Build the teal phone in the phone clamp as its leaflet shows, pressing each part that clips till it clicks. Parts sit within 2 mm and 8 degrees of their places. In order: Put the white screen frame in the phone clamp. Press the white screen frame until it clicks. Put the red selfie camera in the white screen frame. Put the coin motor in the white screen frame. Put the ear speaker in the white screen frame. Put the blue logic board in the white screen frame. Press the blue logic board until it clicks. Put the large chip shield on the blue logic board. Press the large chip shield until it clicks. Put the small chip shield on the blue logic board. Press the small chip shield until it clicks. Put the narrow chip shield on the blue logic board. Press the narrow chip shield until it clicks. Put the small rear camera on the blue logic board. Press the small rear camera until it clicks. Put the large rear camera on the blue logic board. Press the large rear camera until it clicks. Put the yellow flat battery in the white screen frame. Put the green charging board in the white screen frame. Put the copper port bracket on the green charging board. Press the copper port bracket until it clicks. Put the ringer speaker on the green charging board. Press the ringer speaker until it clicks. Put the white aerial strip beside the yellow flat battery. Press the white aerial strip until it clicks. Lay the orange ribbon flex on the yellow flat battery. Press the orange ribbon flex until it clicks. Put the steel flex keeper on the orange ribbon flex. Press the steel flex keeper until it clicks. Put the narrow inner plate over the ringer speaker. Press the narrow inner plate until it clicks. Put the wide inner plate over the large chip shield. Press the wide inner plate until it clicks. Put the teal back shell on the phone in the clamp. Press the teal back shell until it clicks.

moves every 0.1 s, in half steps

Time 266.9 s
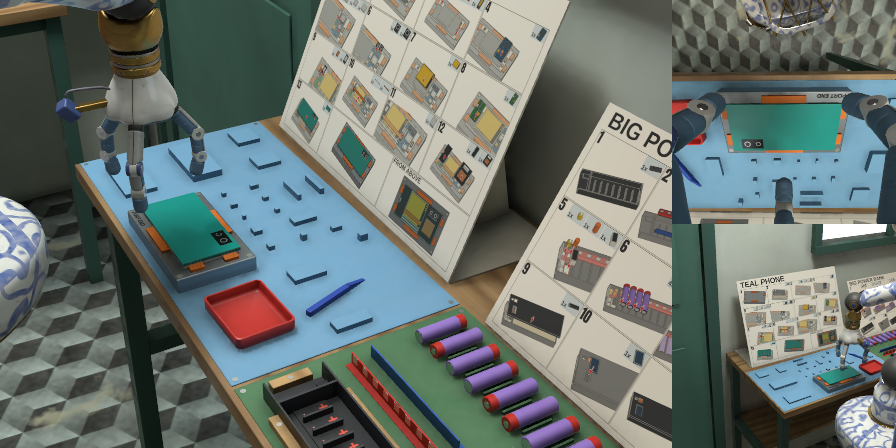C532 R443649514500600499501501600108t500437647i554531647m446531647e414560443

hold
hold
hold
hold
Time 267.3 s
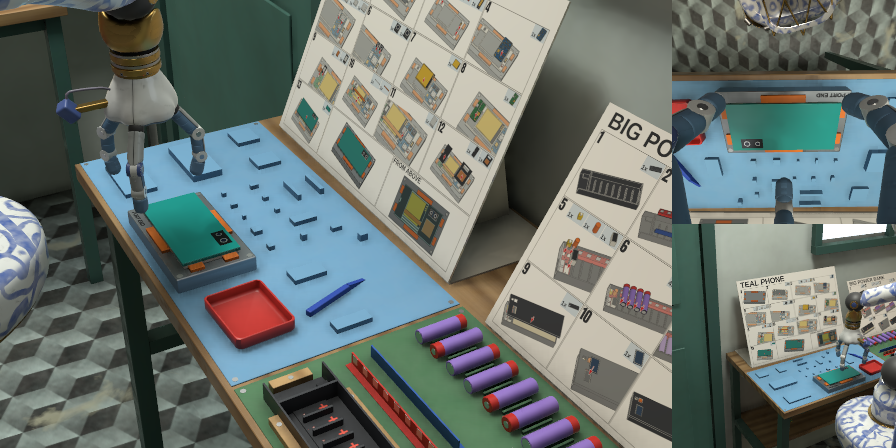C532 R443649514500600500501500600108t500437647i554531647m446531647e414560442

hold
hold
hold
hold
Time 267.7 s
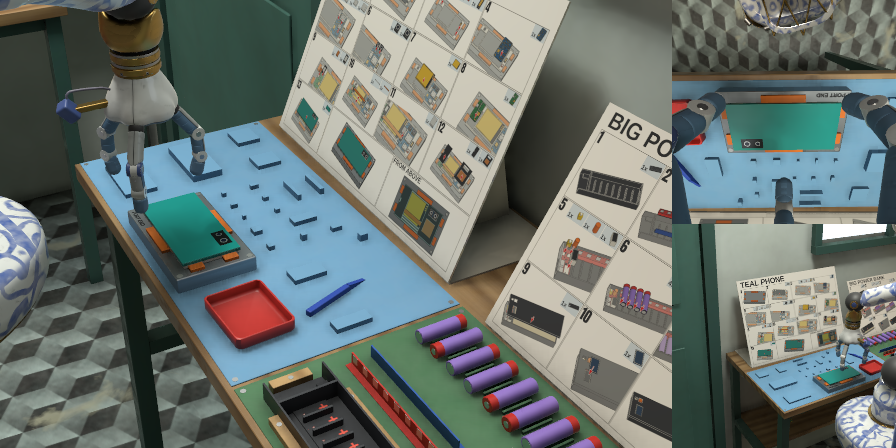C532 R443649514500600500501500600108t500437647i554531647m446531647e414560442

done
